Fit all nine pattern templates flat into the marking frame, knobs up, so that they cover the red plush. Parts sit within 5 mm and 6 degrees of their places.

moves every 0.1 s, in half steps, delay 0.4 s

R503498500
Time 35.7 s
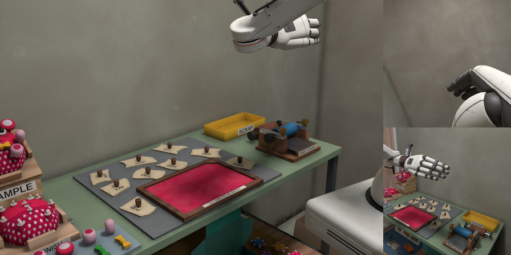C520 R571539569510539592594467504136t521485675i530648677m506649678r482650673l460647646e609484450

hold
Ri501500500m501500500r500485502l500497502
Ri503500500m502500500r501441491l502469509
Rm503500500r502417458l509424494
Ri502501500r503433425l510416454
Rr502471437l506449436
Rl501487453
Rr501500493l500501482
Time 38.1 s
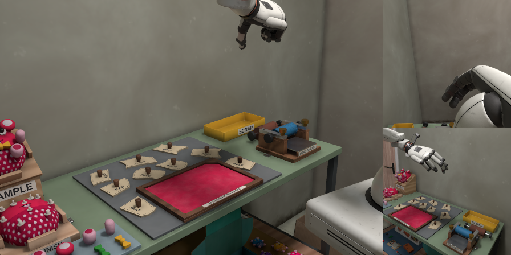C520 R547542571490579561588478543066t522521677i533609678m509606678r486557594l470555585e607484451

R452518509479470500500t500506500i500499500m500499500
R452522509480468499500t500503499i500497499m500495499r500500499
R452526509482468500500t500502500i500497500m500498500r500499500
R451528508483468501500t500501500i500499500m501500500
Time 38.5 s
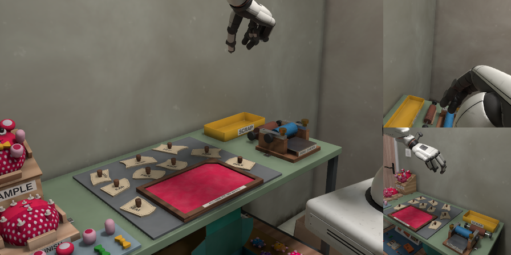C520 R535546572479589541576489563040t522533677i533594678m509596678r486557594l470555585e604485454

R451528508485466503500t500507499i500498499m500499499r500500499l500501499
R450532509486466504500t500503500i500499500m500499500r500501500l501500500
R450534509487466502500t500502500i500499500m500499500
R448538508489466504500t500506499i500497500m500497500r500500497l501500498
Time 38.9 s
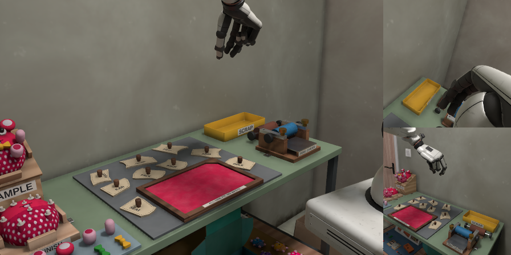C520 R525551573474594524561497579034t522537677i533592678m509592678r486557594l470555584e601486458

R447542510490466505500t499500500i500501500m500501500r500499500l500500501
R447546510493464505500r500500501l500500501
R444548507495464506500t500497501
R441552507496464507500
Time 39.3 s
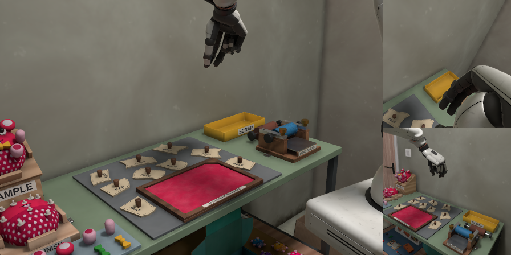C520 R510560574469595503536508593028t522542676i533591678m509591677r486557593l470555584e595489465

R441558507496464507500
R438562508499466507500
R435566508502466510500
R435572505504466511500
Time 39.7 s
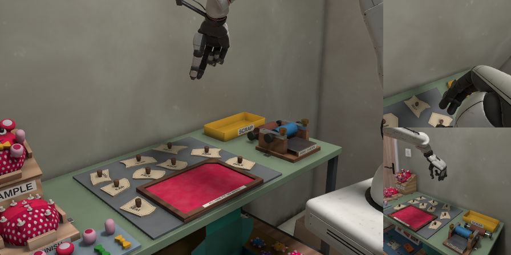C520 R499569575468594491512514598030t521541677i533592678m509593678r486557594l470555585e591492471

R435578508506468511500
R435580505509470511500
R436580503509472511500
R436582503512476510500
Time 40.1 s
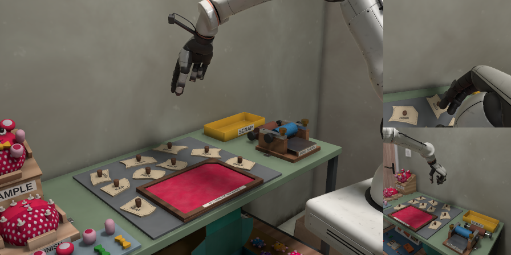C520 R482585576468593480480514597031t521541677i533592678m509593678r486557594l470555585e581500483

R438584505513478509500
R439586503515480507500
R441586502518484507500
R448578500516486506500
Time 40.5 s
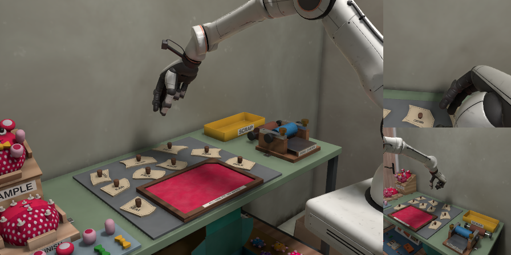C520 R468601578468592479460507592031t521541677i533592678m509593678r486557594l470555585e575508489

R456566499515490505500
R469550500512494505500
R480534499507496504500
R492518501
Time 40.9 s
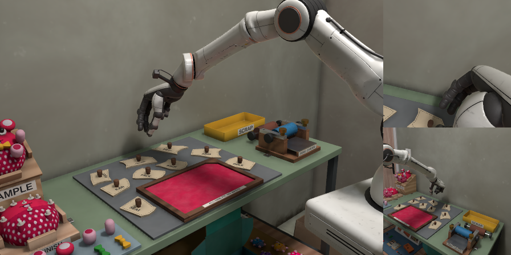C520 R454619579467593484447496584031t521541677i533592678m509593678r486557594l470555585e565520495

hold
hold
R503498497502500501500
hold
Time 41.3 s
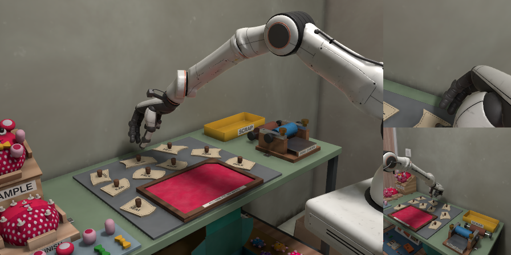C520 R448629579466594489442489581031t521541677i533592678m509593678r486557594l470555585e560529498

R501504498t500504500i500497500m500497500
R500524503t500506500i500496500m500496500
R497544503t500506500i500496500m500496500
R499550502t500505500i500496500m500496500
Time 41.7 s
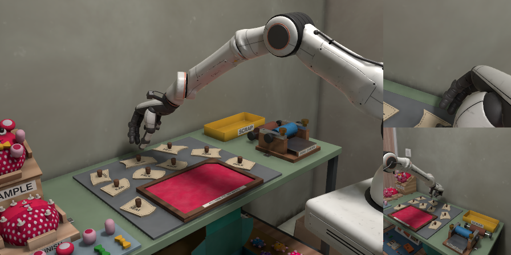C520 R447630579466593489442488581031t521541677i533592678m509593678r486557594l470555585e560530498

R500540500502500501500t500505500i500496500m500496500
R503526500t500504500i500495500m500496500
R503510500t500505500i500495500m500496500
Rt499505500i500495500m500496500
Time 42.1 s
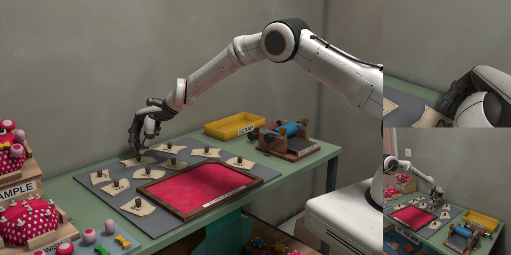C520 R446637580466593489442489581020t522547677i533588678m509589678r486557594l470555585e558534499

Rt499500500i500495500m500495500
Rt500503498i500498499m500499499
Rt501509497i499497498m500498498r500500497l501501497
Rt501515495i499496498m500496497r500500496l501501496
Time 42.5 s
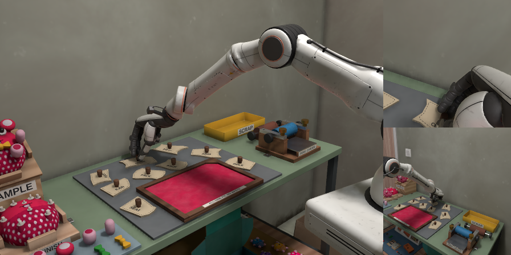C520 R446642580466593490442488581010t522552677i534582678m509583678r486557594l470555585e557537500

Rt501515496i499495498r500500496
Rt501513496i499494498m499494498r500500496l501501496
Rr500500496
R504496498r500501496l501501497
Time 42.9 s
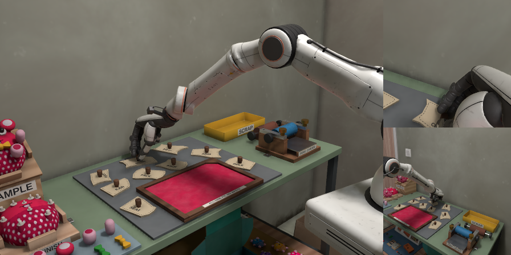C520 R446642580466593490442488581008t522553676i534582678m509583677r486557591l470556582e557537500

Rr500501496l500501497
R504496498
Rr500501496l500501497
hold
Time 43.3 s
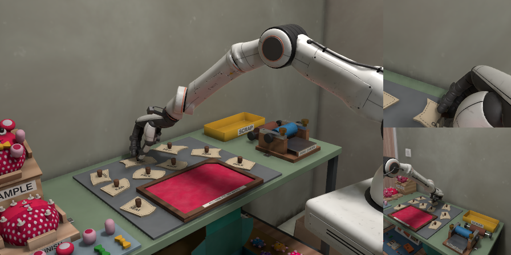C520 R446642580466593490442488581007t522554676i534581678m508583677r486557586l470557578e557537500

Rr499501497l500501497
R503492500
R503482500r499502498
R507468498
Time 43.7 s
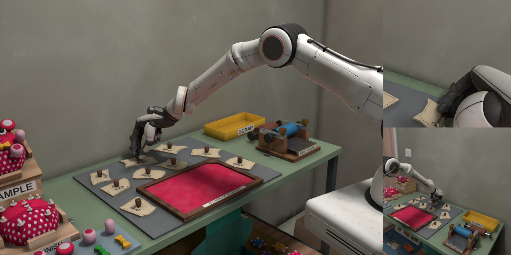C520 R447642580466593490442488581006t522554676i534581678m508583677r486559582l470559574e557537500

R511454496500498500500
R523450491
R540454484501496498500
R561466476500492497500
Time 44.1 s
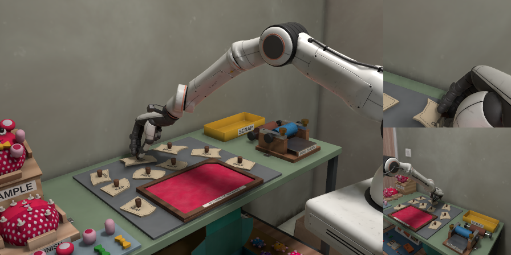C520 R447639580466593490442488581006t522554676i534581678m508583678r485560580l469559572e557536500

R579476470500490497500
R590488466500490497500
R594496465500490497500
R594500462498488496500
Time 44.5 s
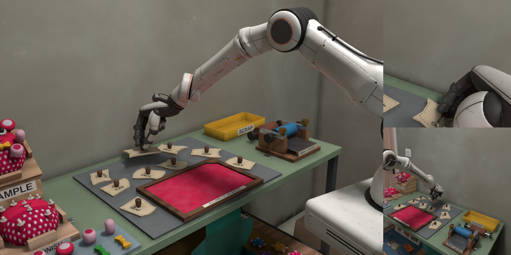C520 R453630577466594490441487579006t522554676i534581678m508583678r485560580l469559572e562527497

R592502463498488496500
R592502463498488496500
R592502463498488496500
R592502463500488497500
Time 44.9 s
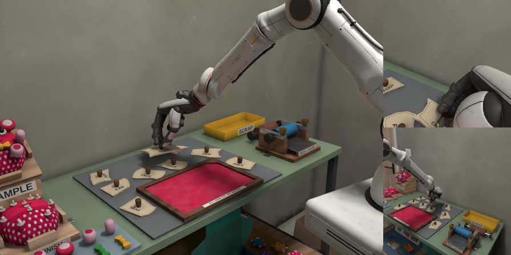C520 R472627570468594489435487575006t522554676i534581678m508583678r485560580l469559572e571514493

R591504462500488497500
R580510466498490496500
R561518476497492497500
R540528484497494497500
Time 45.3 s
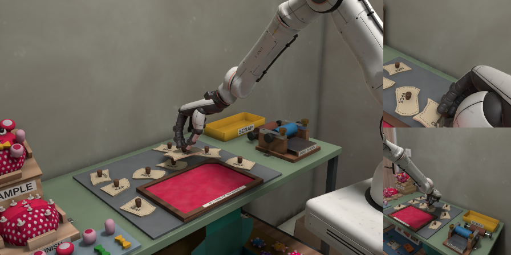C520 R491627563471595487429488569006t522554676i534581678m508583678r485560580l469559572e582504490

R525532490
R512528492498498499500
R504518495
R501508498
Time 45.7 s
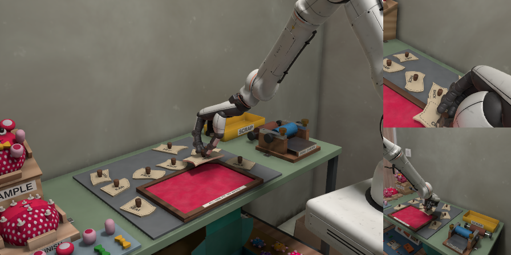C520 R507630557473595486425488565006t522554676i534581678m508583678r485560580l469559572e589500487

hold
hold
hold
R503502497500498506500
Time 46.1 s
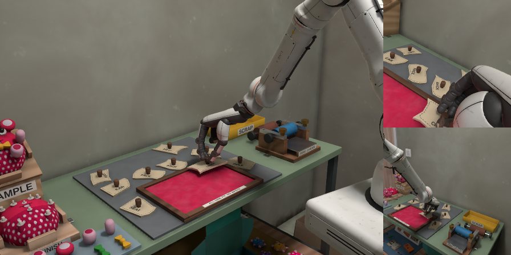C520 R509636556474595485424490564006t522554676i534581678m508583678r485560580l469559572e589502490

R504506495504498511500
R504508498503500508500
R503504500
R501504498
R501506498
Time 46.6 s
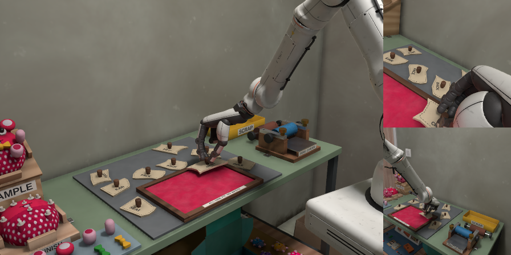C520 R508636555472595485424488564006t522554676i534581678m508583678r485560580l469559572e589502491

R502506501
R502504504
R502502504t500511497i498493498m500494497r500501499
R503502505
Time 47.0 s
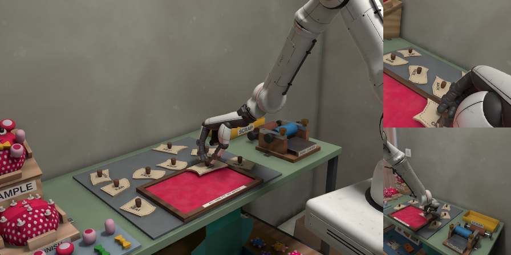C520 R508638555469594486424485563006t522554676i534581678m508583678r485560580l469559572e588503492

R502500504
hold
hold
R503500503t500509497i499495498m500496498
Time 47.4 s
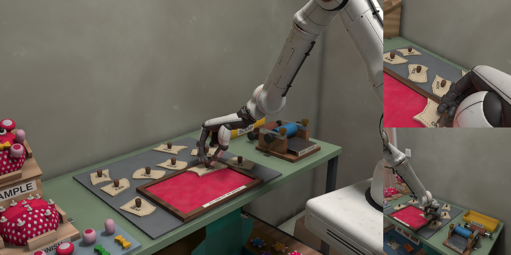C520 R508639556469594486424485563006t522554676i534581678m508582677r485560579l469559572e588504493

Rt500503499i500498499m500499499
Rt500499500i500501500m500501500
R504496501t500499500i500501500m500501500
R503494500t499498500i499502500m500502500
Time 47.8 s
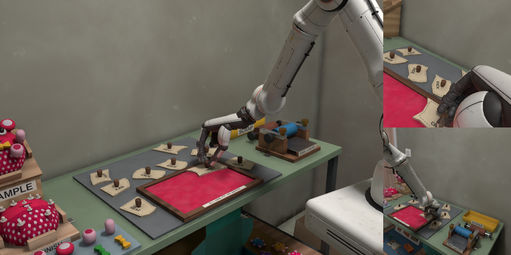C520 R508639557469594486424485563007t522554677i533581678m508582677r486561579l469559572e588504494

R503494500t499498500i499502500m500503500
R503486500t499493500i500506500m500506500r500499502l500499502
R503478500t500490500i500511500m500509501
R506474500500502500500i500509500m500506501r500497509l501497507
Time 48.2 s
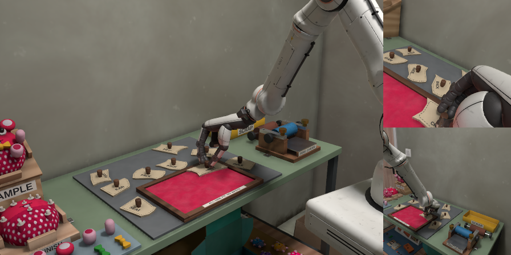C520 R508639557469594486424485563010t522552677i534583678m508584677r486561579l469559572e588504494

R511478502500504500500i500503500m500502500r500498506l501498504
R526480509500508500500l501498507
R542484515498514499500r500500503l501499506
R560486522497522500500
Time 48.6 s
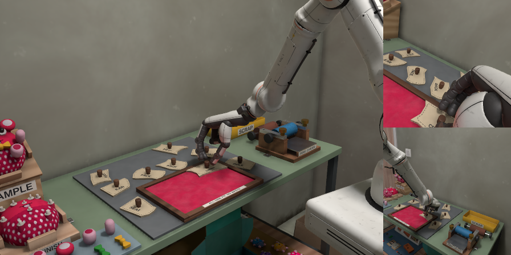C520 R509636557469594486424485564027t522543677i533592678m509592678r486560581l469558574e589503492

R574492527497526500500r500500503
R580496529497528497500r500500503
R577500530497528497500r500500503l500500501
R563502522497522497500r500500503
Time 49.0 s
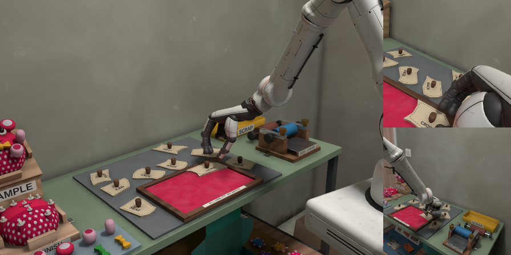C520 R516632560468594488430485570030t522541677i533592678m508592678r486558589l470555583e592500489

R547506516500516497500
R528508511500510497500l501500500
R516510503500506497500
R507504501
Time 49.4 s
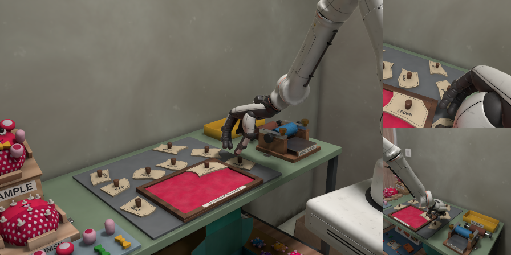C520 R532632567466594493447487584030t522541677i533592678m508592678r486558592l469555584e599497487

hold
hold
hold
hold
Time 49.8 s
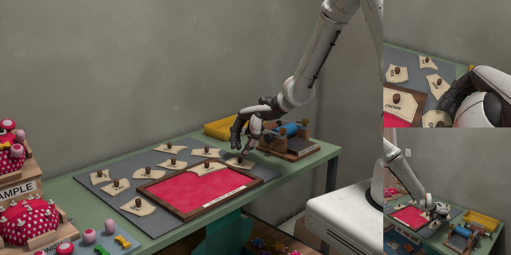C520 R538634569467594494453488587030t522541677i533592678m508592678r486558594l470555585e600497488

hold
R498500499
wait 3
R501512498t500505500i500496500m500496500
R501528498
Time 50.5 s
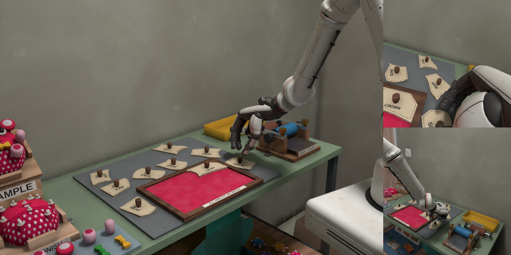C520 R537634569467594495452488587030t522541677i533592678m508592678r486558594l470555585e600497488

R501532498t500505500i500496500m500496500
R504526498t499505500i500496500m500496500
R503518497t499505500i500496500m500496500
R501510498t500505500i500495500m500496500
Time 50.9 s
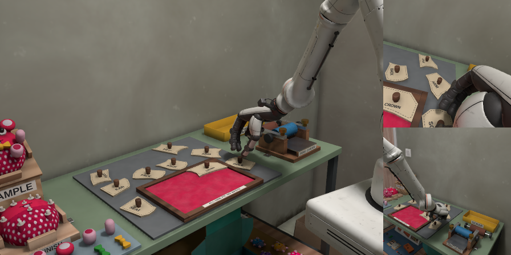C520 R537637569467594494452488587023t522545677i533589678m508589678r486558594l470555585e599498490

Rt500505500i500495500m500496500
Rt500505500i500495500m500496500
Rt500500499i500501500m500496500
Rt500499499m500495500
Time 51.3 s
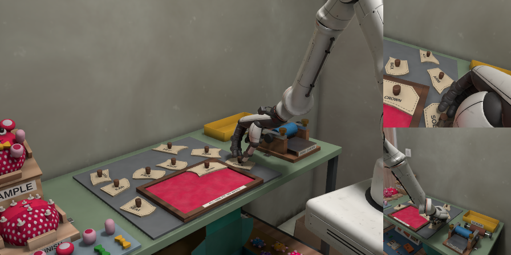C520 R537642569467594495452488587014t521550677i533585678m508585678r486558594l470555585e598500493

Rt500506498i500496499m500499499
Rt501512497i499493498m500499498r500500497l500501497
Rt501510498i499495499m500500499r500500496l501500496
R501490498t501510498i499495499m500497499r500500496l501501496
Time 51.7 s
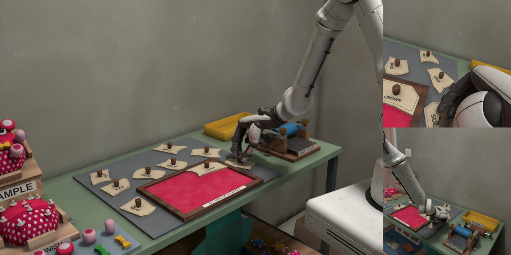C520 R537642569467594495452488587010t521551677i534583678m508581678r486558594l470555585e598501493

R501478498t501510497i499494498m500496498r500500496l501501496
R501464496500498500500t501511497i499493498m500495498r500500496
R500454494500494500500r500501496l500501497
R498454490500488500500t501512497r500501496l500501497
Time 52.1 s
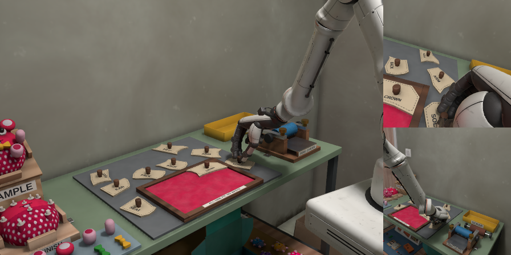C520 R537642569467594495452488587008t521553677i534582678m509581678r486558590l470556581e598501493

R496460483500482500500i498493498m500495498r500501496l500501497
R495472472500472500500t502513496i498492497m500494497r499501496l500501497
R493482465500466500500t502514495r499501497l500501497
R493492462500462500500r499501497
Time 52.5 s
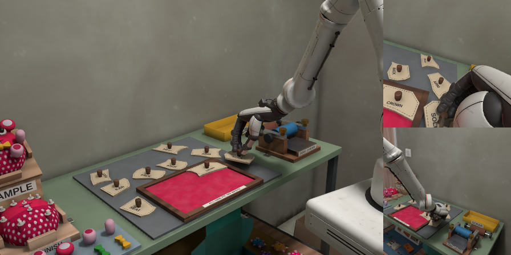C520 R537633568468594493448488585006t521554677i534582678m509581678r486558585l470558577e601496487

R493496462498462499500r500502498
R491498461498462499500t502513496
R491498461500462500500
R491500461500462500500
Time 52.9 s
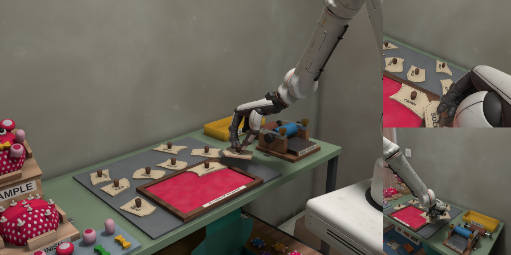C520 R536629561471595487429488570006t521554677i534582678m509581678r486559580l469559573e602495486

R491500461500462500500
R490500460500462500500
R489498461500464500500
R490498460498462499500
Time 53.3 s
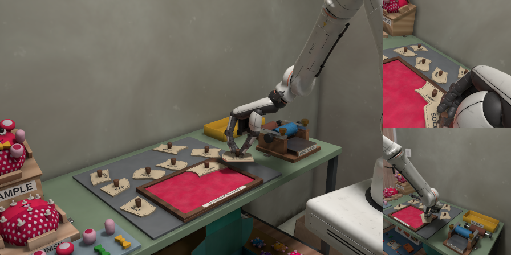C520 R534628553477595481414489550006t521554677i534582678m509581678r486561580l469559573e602496487

R491498461498462499500
R490500460500462500500
R490502460500464500500
R493512468499470502500
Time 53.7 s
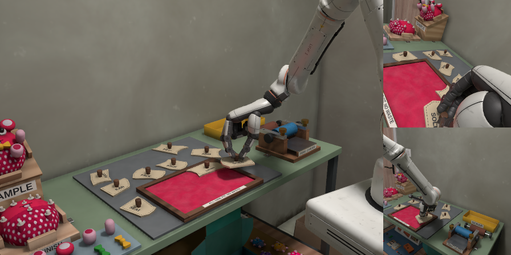C520 R532629544484596476403490524006t521554677i534582678m509581678r486561580l469559573e600497489

R494522476499478502500
R497528485499486502500
R499528492
R501520496499498502500
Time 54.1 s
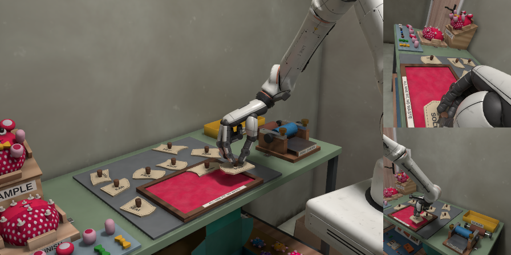C520 R531629536492596474400491497006t521554677i534582678m509581678r486561580l469559573e597499490

R503512497
R501504498
hold
hold
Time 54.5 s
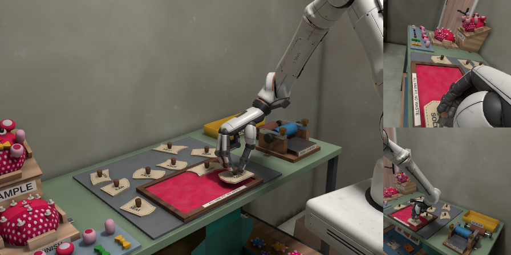C520 R530636533494596473401490488006t521554677i534582678m509581678r486561580l469559573e594503495

hold
R504500498505500497500
R505502497508502497500
R503502497507502498500
R501502498
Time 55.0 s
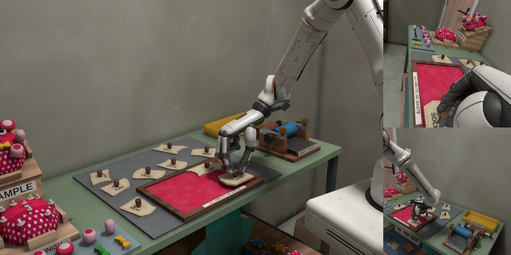C520 R530637533494596473401490488006t521554677i534582678m509581678r486561580l469559573e594504496

R501506498
R501508498
R503506500
R504504498t503513496i498491497m499493497
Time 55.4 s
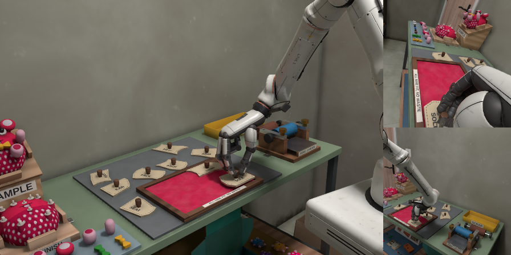C520 R531637533495597477401492488006t521554677i534582678m509581678r486561580l469559573e594502494

R508502497
R510500498
R508498499
R504500498
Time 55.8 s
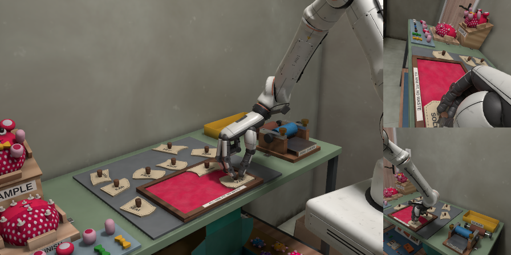C520 R531639533495597477401493488006t521554677i534582678m509581678r486561580l469559573e593503495

hold
hold
Rt502509497i498493498m500495498
R504502498t501503499i499498499m500498499
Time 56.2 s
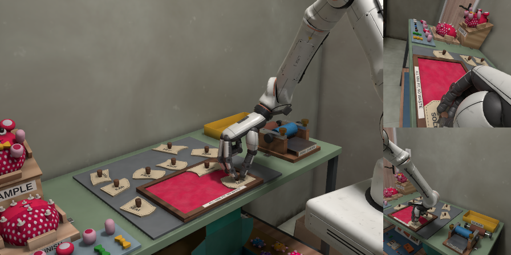C520 R532640533495597477401492488006t521554677i534582678m508581677r486561580l469559573e594503495

Rt500499500i500501500m500501500
R504498498t500499500i500501500m500501500
Rt500498500i500501500m500502500
R501494498t500497500i500502500m500502500
R501486498t500493500i500505500m500506500r500499502l500499502
